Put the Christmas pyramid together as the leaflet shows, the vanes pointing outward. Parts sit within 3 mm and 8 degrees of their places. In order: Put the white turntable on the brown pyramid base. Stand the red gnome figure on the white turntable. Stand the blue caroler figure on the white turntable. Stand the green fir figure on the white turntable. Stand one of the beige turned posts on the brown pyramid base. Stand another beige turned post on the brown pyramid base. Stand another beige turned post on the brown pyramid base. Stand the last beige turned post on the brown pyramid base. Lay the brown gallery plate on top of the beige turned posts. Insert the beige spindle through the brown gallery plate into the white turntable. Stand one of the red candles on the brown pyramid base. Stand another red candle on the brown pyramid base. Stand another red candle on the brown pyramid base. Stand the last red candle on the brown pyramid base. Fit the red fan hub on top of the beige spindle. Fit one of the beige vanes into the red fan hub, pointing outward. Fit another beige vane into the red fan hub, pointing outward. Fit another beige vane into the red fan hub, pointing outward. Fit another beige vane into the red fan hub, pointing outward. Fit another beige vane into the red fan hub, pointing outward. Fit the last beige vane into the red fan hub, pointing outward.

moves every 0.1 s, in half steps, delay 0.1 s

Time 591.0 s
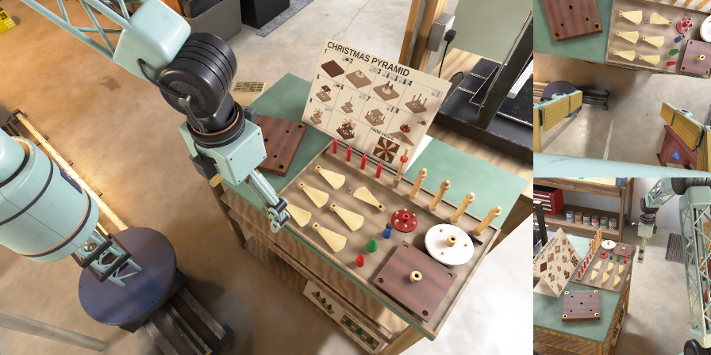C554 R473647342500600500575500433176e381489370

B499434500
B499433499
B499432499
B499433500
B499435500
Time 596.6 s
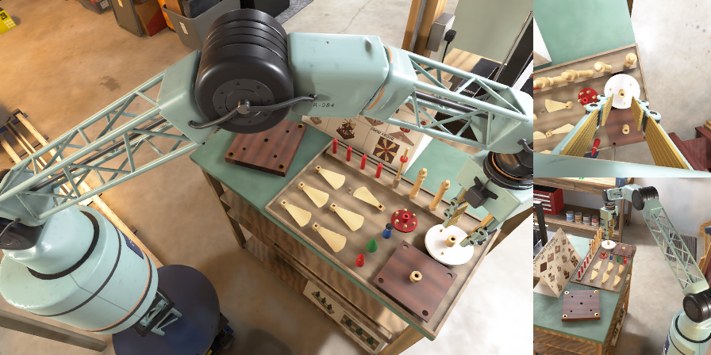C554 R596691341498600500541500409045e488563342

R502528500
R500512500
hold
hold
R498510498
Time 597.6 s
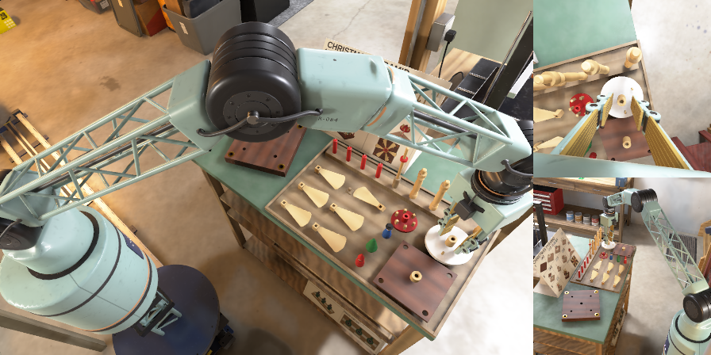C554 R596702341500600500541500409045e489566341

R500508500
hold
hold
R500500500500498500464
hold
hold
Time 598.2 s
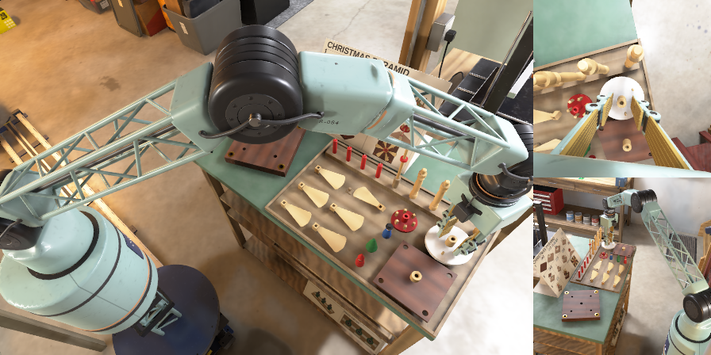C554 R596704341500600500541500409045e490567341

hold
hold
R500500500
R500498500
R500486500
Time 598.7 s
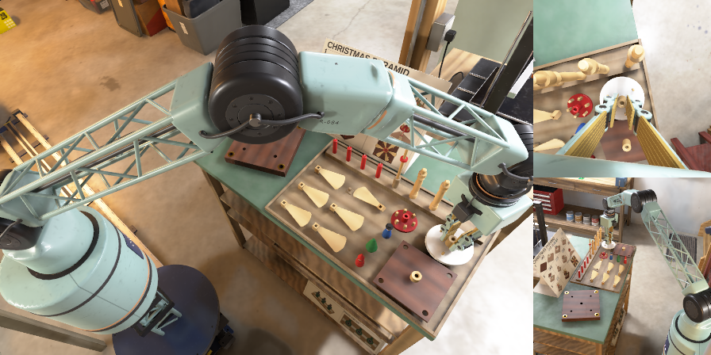C554 R596704341500600500542500409019e489567341

R500468500
R498438500
R496414500
R484396501500502500500
R472398501
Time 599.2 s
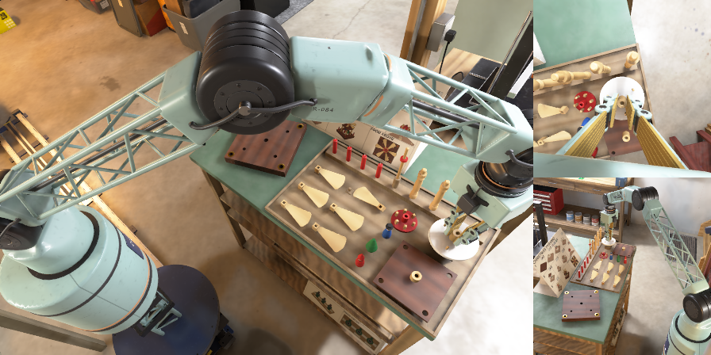C554 R595692341501600500542500409019e486560341

R448412500
R432434501500502504500
R430462501
R440482503
R448498510498502504500
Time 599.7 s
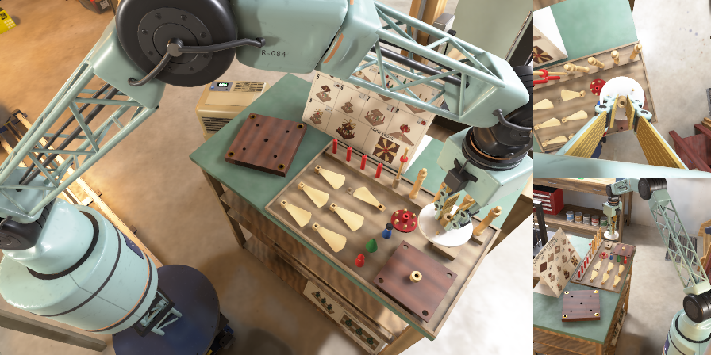C554 R582672341502600500540499408019e473538342

R449504520
R440506543500502504500
R429508561500502504500
R421508576500504502500
R420508580
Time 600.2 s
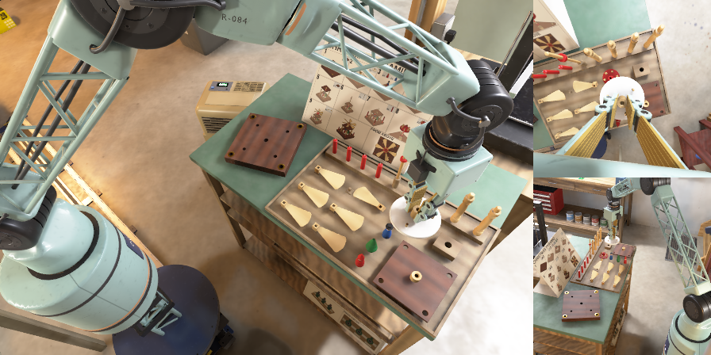C554 R564673352501600500538499408019e462525349

R422508580500502504500
R424506580502502504500
R424508582502504504500
R422508582
R424508584502502504500
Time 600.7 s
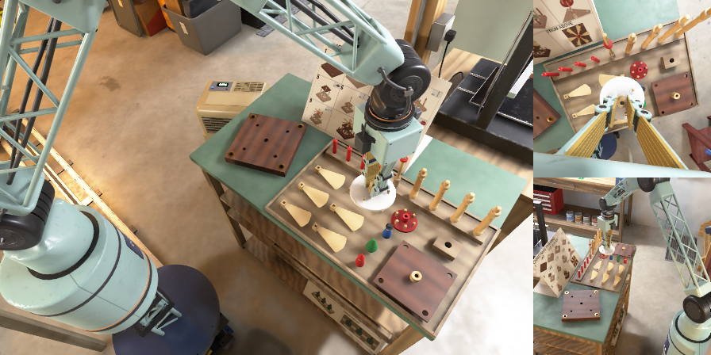C554 R545675371502600499535499406019e453517358

R424508582502502504500
R424508582502504504500
R424508584
R426508583502502504500
R426510583502502504500
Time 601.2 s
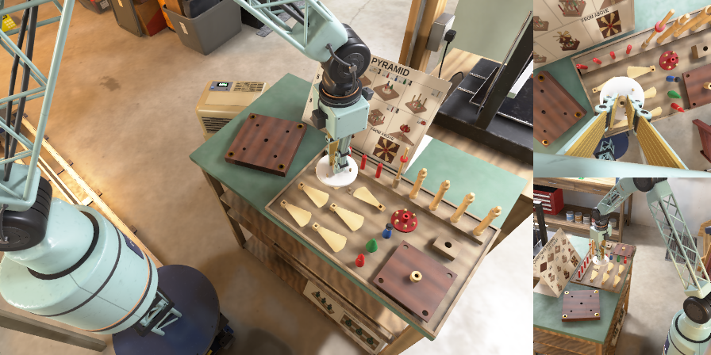C554 R525678393502600499533499405019e443510371

R426510583502504502500
R424506584
R424508584502502502500
R424510582502502504500
R424510584502504504500
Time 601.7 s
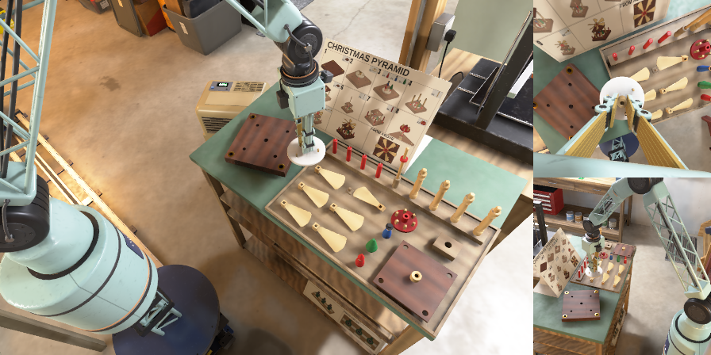C554 R505680415502600499530498405019e433506384

R426508583
R424510584502502504500
R426514582502504502500
R430526579
R435538573504502504500
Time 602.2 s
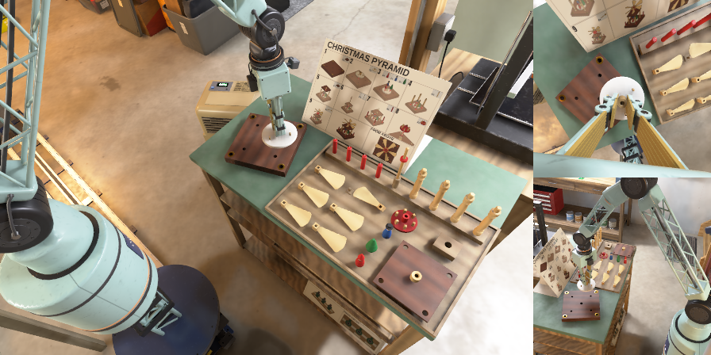C554 R483684439502600498527498404019e422506401

R452550554504502504500
R470554533
R487546515
R496530504
R502512500
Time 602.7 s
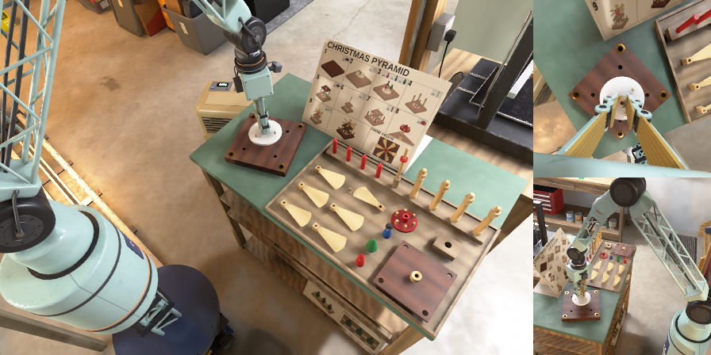C554 R473695449500600499526499403019e424511410

hold
hold
hold
R498500500
R496502502
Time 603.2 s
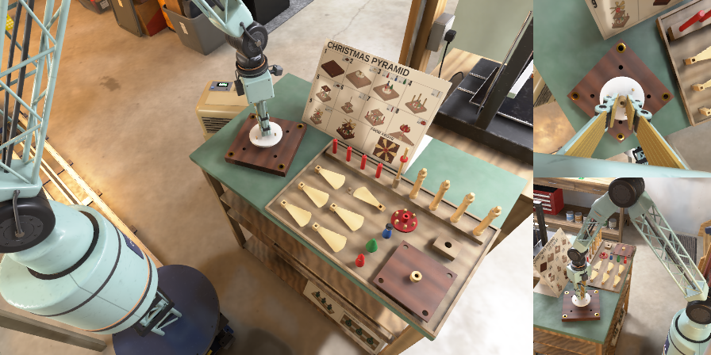C554 R474697449500600500526500403019e425512410

R496504504
R496506504500500498500
R498508502
R498510500
R500510500
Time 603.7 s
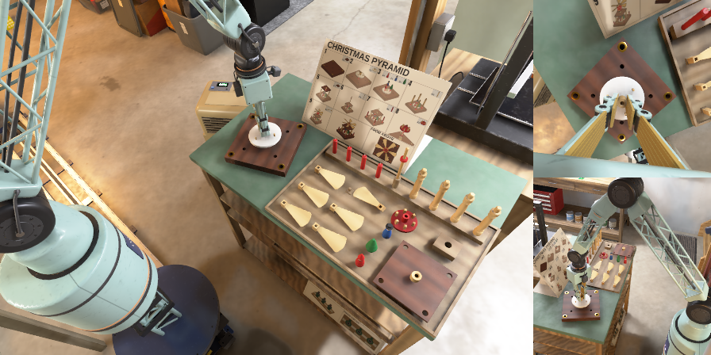C554 R473698450501600500526500403019e425512411

R500510500
R500510500
R500510500
R500510500
R500510500
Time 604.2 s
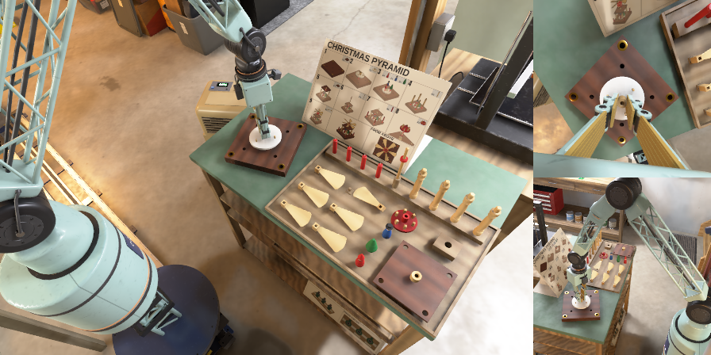C554 R473701450501600500526500403019e426514412

R500510500
R500508500
R500508500
hold
hold
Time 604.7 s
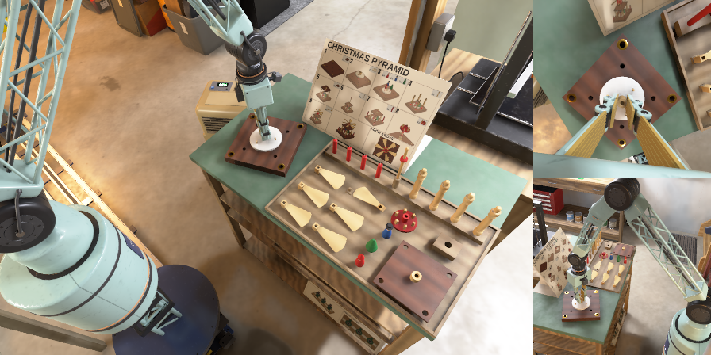C554 R473703450501600500526500403019e427516413

R500502500500500500513
hold
hold
hold
R500498498
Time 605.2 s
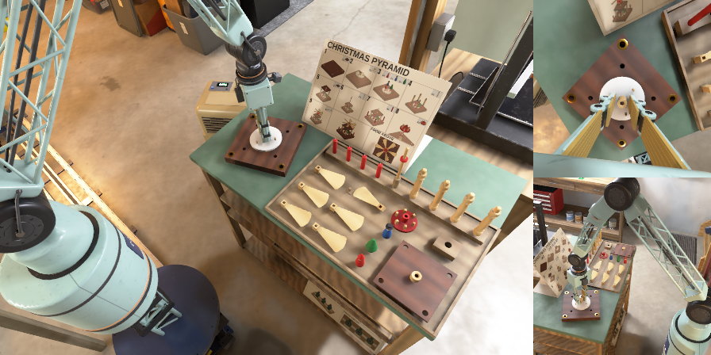C554 R473704450501600500526500403032e428516413

R500486500
R500468500
R500438498
R500414494
R495396482
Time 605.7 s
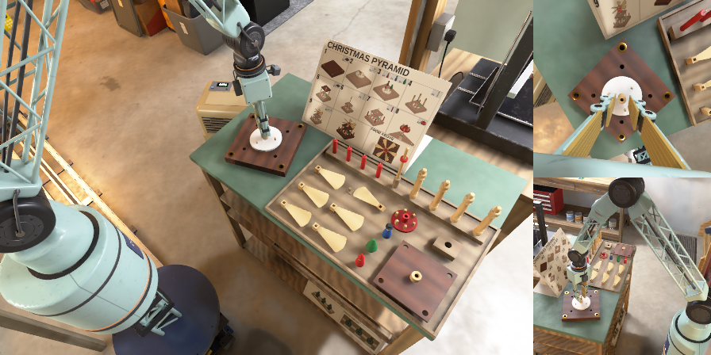C554 R473694449501600500526500403032e424511410

R492398466500498502513
R489418444500494502500
R487442431498492502500
R487470433498494502500
R489490442498494502500
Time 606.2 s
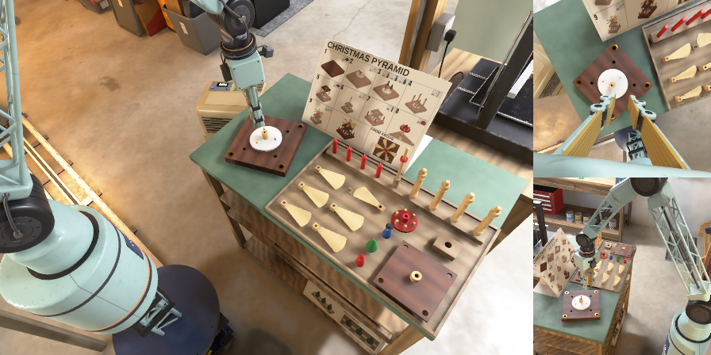C554 R470673437502600501530501405032e411496394

R504502446496494502500
R519504441496494502500
R539506426498492502500
R552508412498490500500
R562510403498490500500
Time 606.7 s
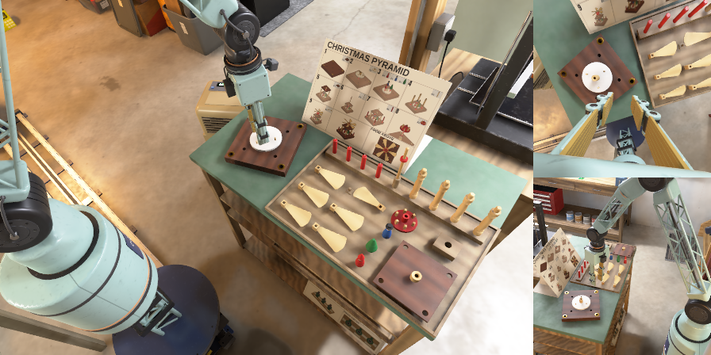C554 R475673420500600502536501407045e412494385

R566510403496490500500
R568510405496490498500
R566508407496490498500
R568508407496490498500
R570510407496490496500
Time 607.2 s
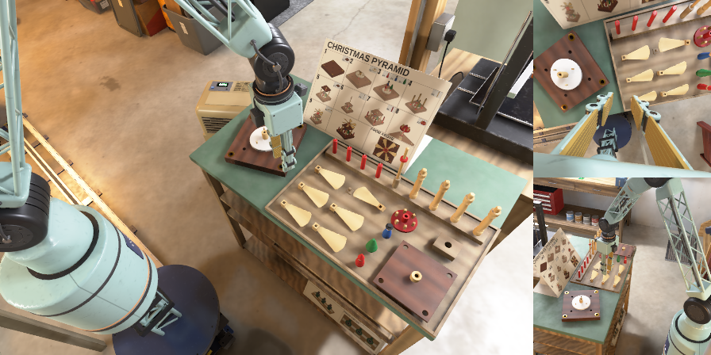C554 R494676392499600502546502411045e426498369

R568510407496490496500
R570510407496490496500
R570510407496490498500
R570510407496488498500
R570510407498488496500
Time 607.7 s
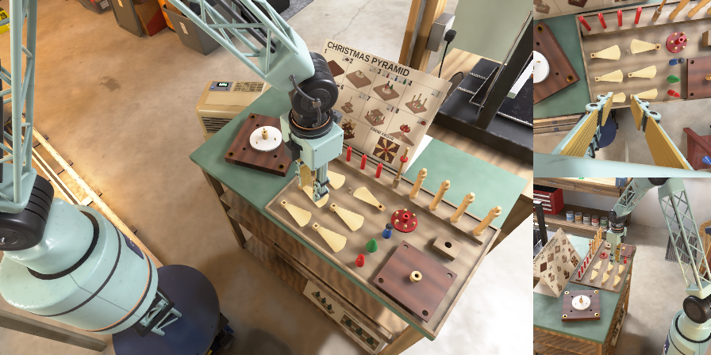C554 R510678370499600502554502416045e435502358

R570510407498490496500
R568510407496490496500
R570516409496490496500
R566526413496490498500
R562538419496492498500
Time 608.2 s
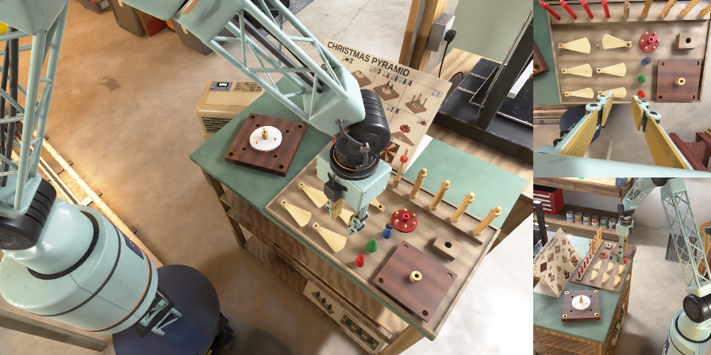C554 R528681346499600502562502422045e446510345

R545552440496494496500
R528556461
R515546481498498496500
R506530496498498496500
R500514502
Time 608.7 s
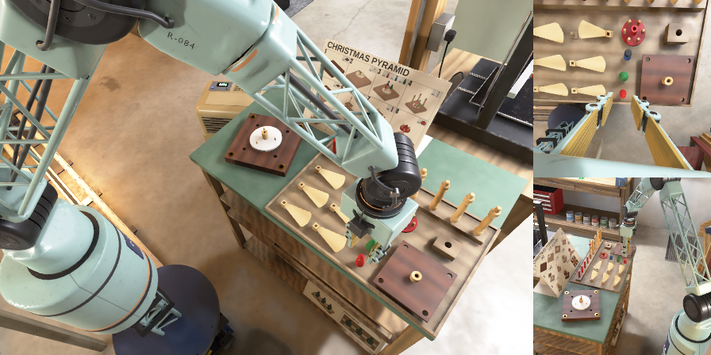C554 R537693334499600501566502424045e459521337

hold
hold
hold
R502514500
R502528498
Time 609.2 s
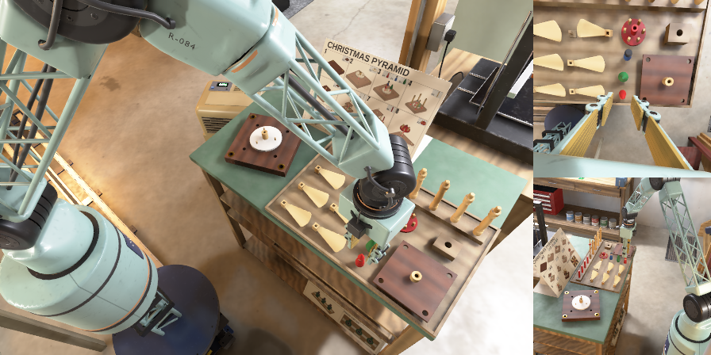C554 R537694334500600500566500425045e458521337

R502550498
R500562498
R500566500
R500558500
R500538500
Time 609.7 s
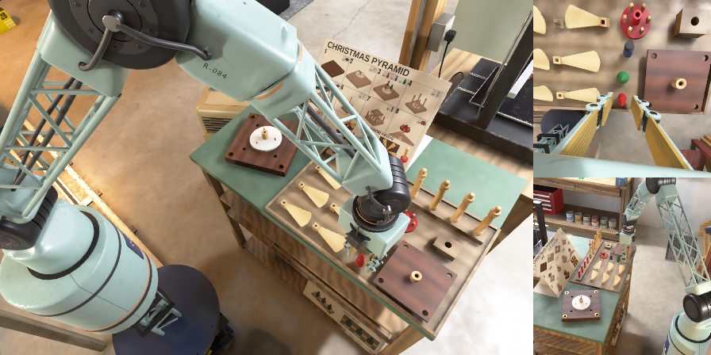C554 R537708334499600500566501425045e465529337

R500524500
R500510500
hold
hold
R500498500500500500466
R500500500
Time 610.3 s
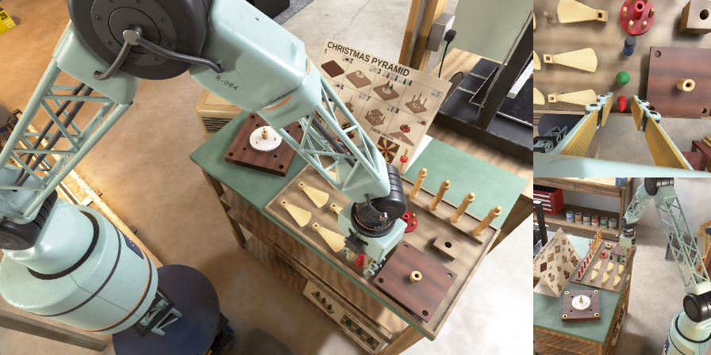C554 R537713334500600500566500425045e468532337

hold
hold
hold
hold
R500498500
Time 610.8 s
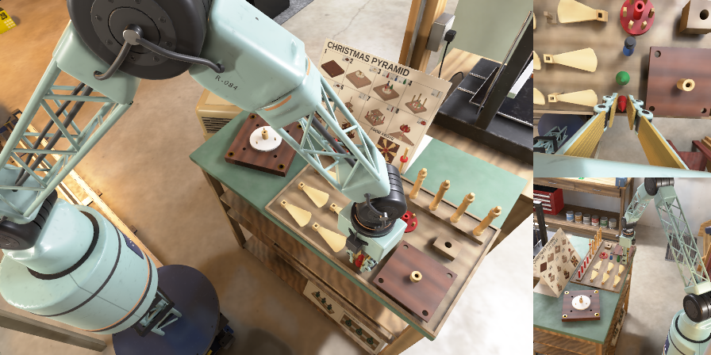C554 R537713334500600500566500425022e468533336

R500488500
R498472504500502500500
R491452520500506500500
R482440541500510500500
R469444565498514502500
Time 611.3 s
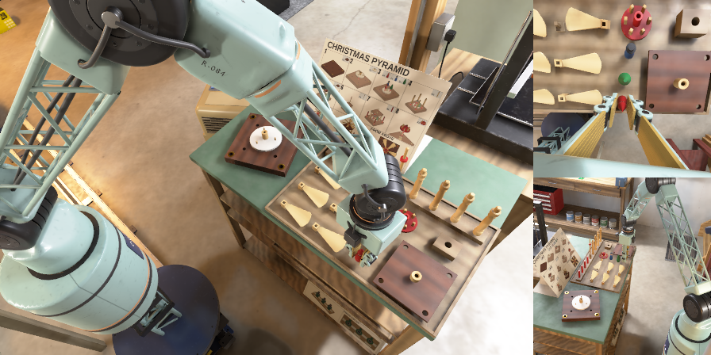C554 R536706336501600501563500423022e465528338

R460458582498520502500
R456476594500524502500
R454484596502524502500
R454488596504522504500
R452490598504524504500
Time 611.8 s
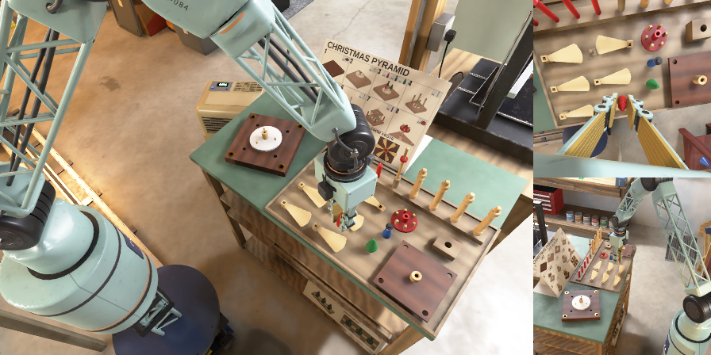C554 R525697359501600499547498412022e455518352

R454492598502524502500
R454492598502524502500
R454490596502524502500
R454490596504524502500
R454490598504524502500
